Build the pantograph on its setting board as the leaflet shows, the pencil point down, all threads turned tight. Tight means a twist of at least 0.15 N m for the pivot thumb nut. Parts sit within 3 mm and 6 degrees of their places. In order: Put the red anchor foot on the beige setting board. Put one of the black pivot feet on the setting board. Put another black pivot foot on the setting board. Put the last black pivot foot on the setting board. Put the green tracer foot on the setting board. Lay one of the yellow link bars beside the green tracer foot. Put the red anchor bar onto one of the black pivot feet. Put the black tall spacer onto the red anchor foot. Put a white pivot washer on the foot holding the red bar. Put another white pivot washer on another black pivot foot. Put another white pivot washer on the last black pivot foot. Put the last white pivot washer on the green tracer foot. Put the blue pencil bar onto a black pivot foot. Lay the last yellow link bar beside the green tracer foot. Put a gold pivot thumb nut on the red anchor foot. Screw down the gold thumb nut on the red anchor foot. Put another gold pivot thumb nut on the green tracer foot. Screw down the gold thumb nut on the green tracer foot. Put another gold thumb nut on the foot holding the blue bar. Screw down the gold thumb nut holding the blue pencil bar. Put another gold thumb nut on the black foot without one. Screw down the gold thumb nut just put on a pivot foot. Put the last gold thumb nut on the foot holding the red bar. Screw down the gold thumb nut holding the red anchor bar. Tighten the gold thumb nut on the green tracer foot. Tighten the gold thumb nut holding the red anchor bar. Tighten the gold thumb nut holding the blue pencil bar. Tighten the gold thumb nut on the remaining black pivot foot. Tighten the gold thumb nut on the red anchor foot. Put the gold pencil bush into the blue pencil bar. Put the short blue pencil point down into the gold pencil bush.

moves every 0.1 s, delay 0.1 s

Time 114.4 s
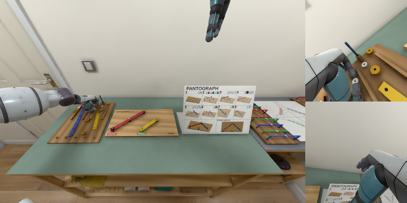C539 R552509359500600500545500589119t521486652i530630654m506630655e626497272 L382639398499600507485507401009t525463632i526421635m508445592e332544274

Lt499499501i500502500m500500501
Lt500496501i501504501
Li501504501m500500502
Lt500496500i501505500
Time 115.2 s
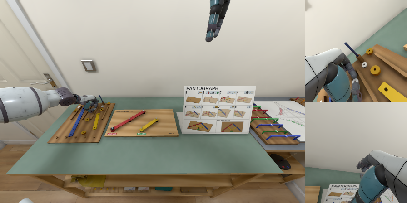C539 R552509359500600500545500589119t521486652i530630654m506630655e626497272 L382639398499600507485507401004t524460634i527427636m508446592e332544274

Lt501495498i501505498m500500496
Lm500500496
hold
Lm500500496
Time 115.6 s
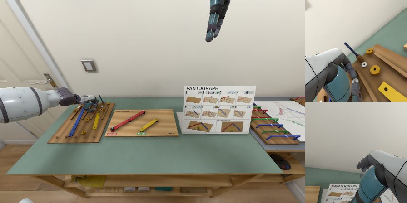C539 R552509359500600500545500589119t521486652i530630654m506630655e626497272 L382639398499600507485507401004t524460633i527427636m508445587e332544274

hold
Lm500500496
hold
hold
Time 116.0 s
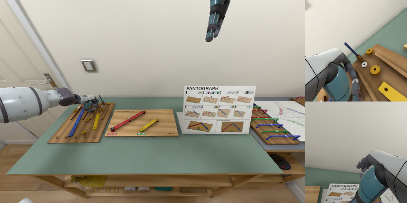C539 R552509359500600500545500589119t521486652i530630654m506630655e626497272 L382639398499600507485507401004t524460633i527427636m508445583e332544274

L501487499
L504473498500501500500
L516458494500504500500
L530455489500506500500
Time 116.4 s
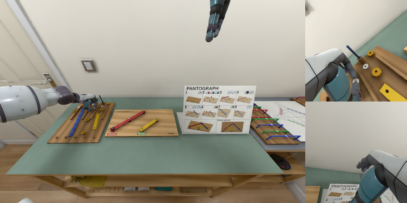C539 R552509359500600500545500589119t521486652i530630654m506630655e626497272 L383632398499600507484507402004t524460633i527427636m508445582e331543270

L546461483500509500500e499500495
L557475479500512500500e502501502
L565488476499514500500e504502509
L568495475499514500500
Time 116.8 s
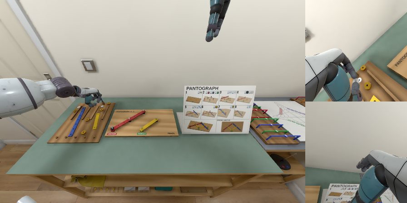C539 R552509359500600500545500589119t521486652i530630654m506630655e626497272 L401619391499600508471507405004t524460633i527427636m508445582e330543271

L569500474499514500500
L569501474499514500500
L568501474499514500500
L567503474499513500500
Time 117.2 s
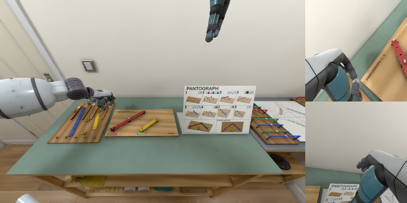C539 R552509359500600500545500589119t521486652i530630654m506630655e626497272 L429618381500600507453506412004t524460633i527427636m508445582e334542280

L564509476499513499500
L557515478499512499500
L539521485500508500500
L521522492500504500500e509499518
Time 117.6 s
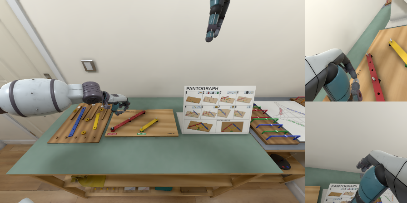C539 R552509359500600500545500589119t521486652i530630654m506630655e626497272 L453623371501600506439505421004t524460633i527427636m508445582e341543293

L507515497
hold
L499501499
hold
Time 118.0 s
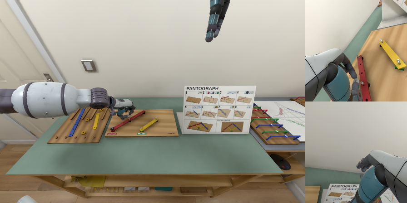C539 R552509359500600500545500589119t521486652i530630654m506630655e626497272 L457628370501600506437505422004t524460633i527427636m508445582e342543295

hold
L501500499498501498500
L502500498496501495500
L502500497495500494500
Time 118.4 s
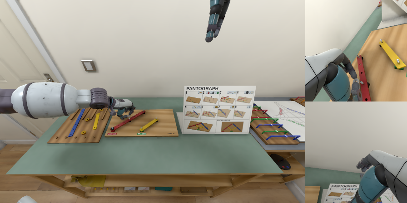C539 R552509359500600500545500589119t521486652i530630654m506630655e626497272 L457628370503600505437505423004t524460633i527427636m508445582e342543295

L502500496495500494500
L502500496496500495500
L502501497496501495500
L502503498
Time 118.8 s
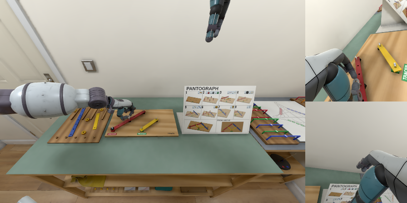C539 R552509359500600500545500589119t521486652i530630654m506630655e626497272 L458628368510599499437506422004t524460633i527427636m508445582e341543293

L501504499498500498500
L500505499
L500505500
hold
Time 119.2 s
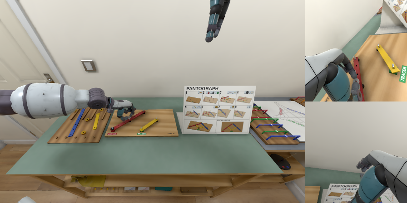C539 R552509359500600500545500589119t521486652i530630654m506630655e626497272 L459629367513599496437505422004t524460633i527427636m508445582e341543294

hold
hold
hold
L499505500
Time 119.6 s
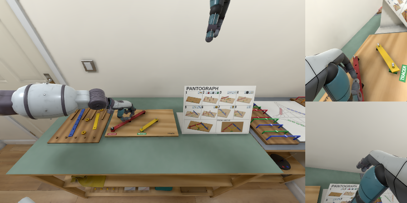C539 R552509359500600500545500589119t521486652i530630654m506630655e626497272 L459630368513599496437505422004t524460633i527427636m508445582e341543294

L499509500
L499511500
L500508500
L500505500
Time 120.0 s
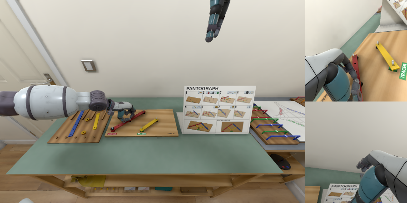C539 R552509359500600500545500589119t521486652i530630654m506630655e626497272 L458633367513599496437505422004t524460633i527427636m508445582e342544294

L500502500
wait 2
Lt500498499i500502499
L500500500500499500500t500501500i500501500
Li500499500
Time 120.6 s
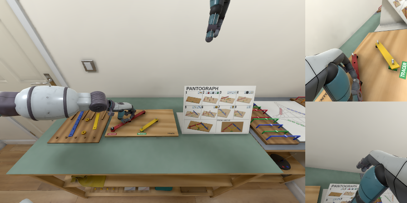C539 R552509359500600500545500589119t521486652i530630654m506630655e626497272 L458634368513599496437505422004t524460633i527427636m508445582e342544295

L500500500500500500500t500501500
Lt500501500i500497500m500500501
L500498500t500504500i499494500m500501505
L499487500t500503500m500500507
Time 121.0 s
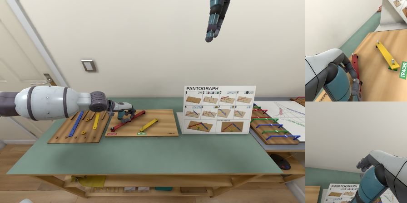C539 R552509359500600500545500589119t521486652i530630654m506630655e626497272 L458634368513599496437505422006t524461633i527425636m508445582e342544295

L497474502501501500500t500501500m500500508
L488461507501502500500m500500506
L476457513501503501500m500500504
L461463521501505501500
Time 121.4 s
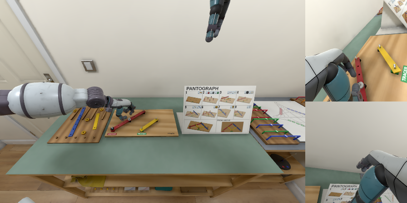C539 R552509359500600500545500589119t521486652i530630654m506630655e626497272 L455623369513599497436506423010t524463633i526421636m508446591e338542289

L450475527501506502500
L443488531501507502500
L441495533502507502500m500500501
L440499534502508502500
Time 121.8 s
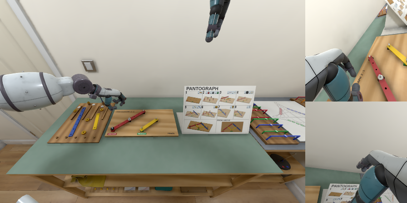C539 R552509359500600500545500589119t521486652i530630654m506630655e626498272 L435614380510599498430506429010t524463633i526421636m508446592e335542281

L439499533503508502500
L439499533503507502500
L439501533503507502500
L439501534503507502500
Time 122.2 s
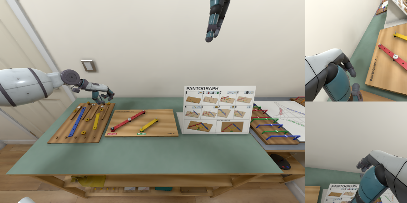C539 R552509359500600500545500589119t521486652i530630654m506630655e626497272 L411613393508600501423507436009t524463633i526421636m508446593e334542281

L440503534502507502500
L441509532502507502500
L446516530503507502500
L454530525503505502500e511501524
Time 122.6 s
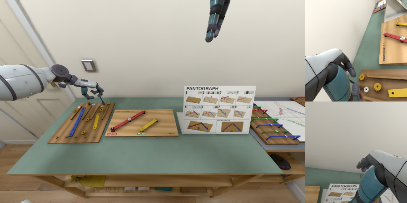C539 R552509359500600500545500589119t521486652i530630654m506630655e626497272 L386615406506600503417507445009t524463633i526421636m508446593e337542287

L466539520502504502500e513502525
L480539512e511501520
L491534504
L498518501
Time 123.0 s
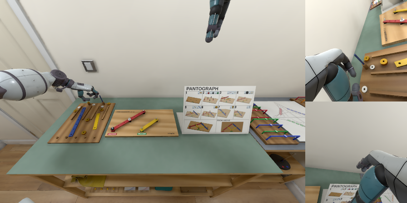C539 R552509359500600500545500589119t521486652i530630654m506630655e626497272 L374630413505600505414507449009t524463633i526421636m508446593e342543295

hold
hold
hold
hold
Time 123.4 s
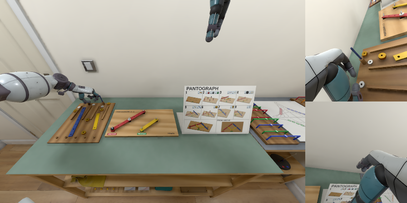C539 R552509359500600500545500589119t521486652i530630654m506630655e626497272 L374632413505600505414507449009t524463633i526421636m508446593e342543296

hold
hold
L501500500
hold
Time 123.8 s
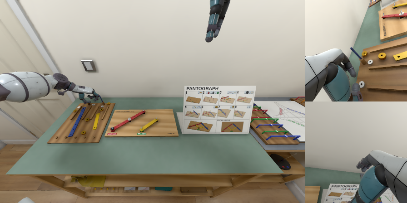C539 R552509359500600500545500589119t521486652i530630654m506630655e626497272 L374633413505600505414507449009t524463633i526421636m508446593e342543296

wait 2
L501509498
L501517496
L501520496
L500515499
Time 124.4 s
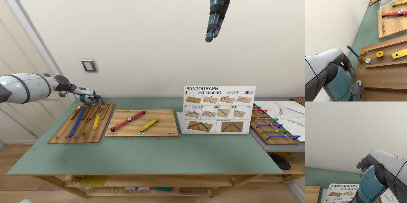C539 R552509359500600500545500589119t521486652i530630654m506630655e626497272 L374638412504600505414506449009t524463633i526421636m508446593e342544296

L500509500
hold
hold
hold
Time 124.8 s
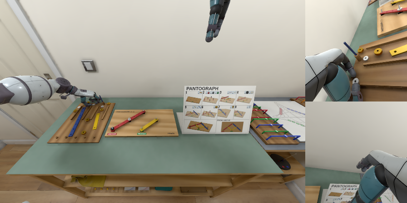C539 R552509359500600500545500589119t521486652i530630654m506630655e626497272 L374640412504600505414506449009t524463633i526421636m508446593e343545297

hold
Lt500497500i501504499
Lt500496500i501506499
hold
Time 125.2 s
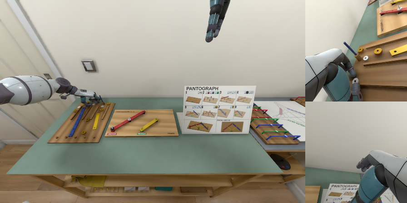C539 R552509359500600500545500589119t521486652i530630654m506630655e626497272 L374640412504600505414506449006t524461633i527424635m508446593e343545297

Lt500497500i500505500
Lt500502500i499500500
Lt500499499i500502499m500500498
Lm500501496
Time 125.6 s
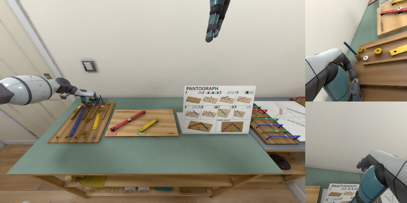C539 R552509359500600500545500589119t521486652i530630654m506630655e626497272 L374640412504600505414506449004t524461633i527426635m508446593e343545297

Lt500497499i500503499
Lm500500496
Lm500500496
Lt501496499m500500496
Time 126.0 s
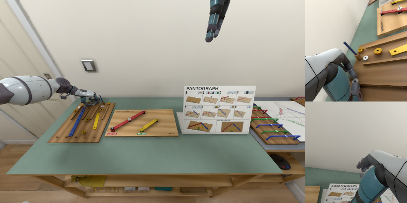C539 R552509359500600500545500589119t521486652i530630654m506630655e626497272 L374640412504600505414506449004t524461633i527426635m509446587e343545297

Lm500500496
hold
Li501503499m500499497
L500493500
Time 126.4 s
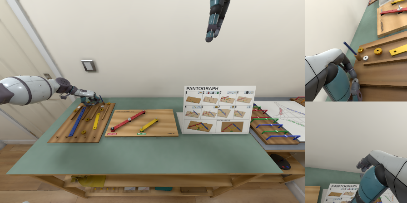C539 R552509359500600500545500589119t521486652i530630654m506630655e626497272 L374640412504600505414506449004t524460633i527426635m509446583e343545297

L501480500
L506463499i500504499m500499498
L513450497500501500500t500498499i500502499m500499500
L525448494m500500501
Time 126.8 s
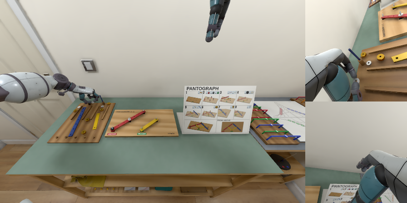C539 R552509359500600500545500589119t521486652i530630654m506630655e626497272 L377627411504600505414507449004t524460633i527427635m509445581e340543292

L540455491m500500503
L553469488
L562481487m500500502
L567491486i500503499
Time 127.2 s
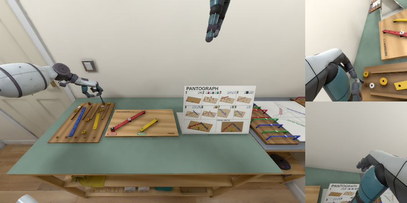C539 R552509359500600500545500589119t521486652i530630654m506630655e626497272 L396613407504600506414506449004t524460633i527427635m509445584e338541289

L569497485t500497499m500500499
L569500485500500500500e506496513
L569501485t500496499i501504499m500500498e508493516
L569500485m500500498
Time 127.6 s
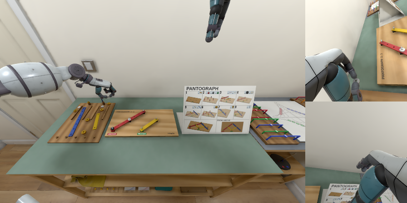C539 R552509359500600500545500589119t521486652i530630654m506630655e626497272 L423613402504600505414506449004t524460633i527427635m509445583e341540294

L569501484
L569500485
L568500485
L568503485e523493531
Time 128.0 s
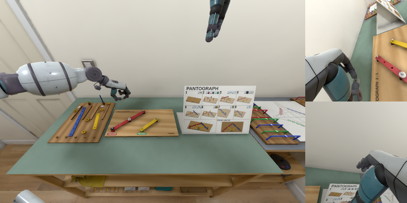C539 R552509359500600500545500589119t521486652i530630654m506630655e626497272 L451612396504600505414506449003t524460633i527427636m509445582e347539304

L566507485e527493533
L561516487500500500500e527495532
L552527489e527500530
L535534492
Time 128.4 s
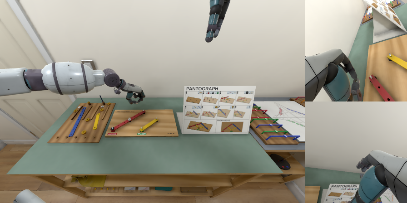C539 R552509359500600500545500589119t521486652i530630654m506630655e626498272 L475619390504600505414505449003t524460633i527427636m509445582e358537317

L518531496
L505521499
L499511499
hold
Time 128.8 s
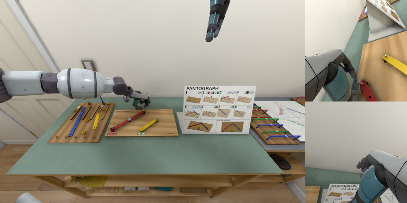C539 R552509359500600500545500589119t521486652i530630654m506630655e626497272 L481627389504600505414506449003t524460633i527427636m509445582e362539320

Lt500498499i500503498m500500501
Lm500500502
L500500500499500500500
L501500498497499499500m500500502
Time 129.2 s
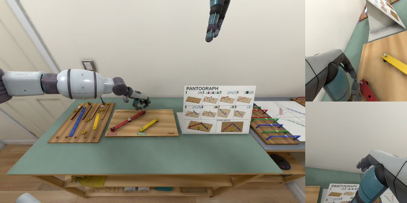C539 R552509359500600500545500589119t521486652i530630654m506630655e626497272 L480627389504600505414506449004t524460633i527427635m509445583e362539320

L501499496494499498500
L501501495493500498500
L501502496495500499500
L501505498497500500500
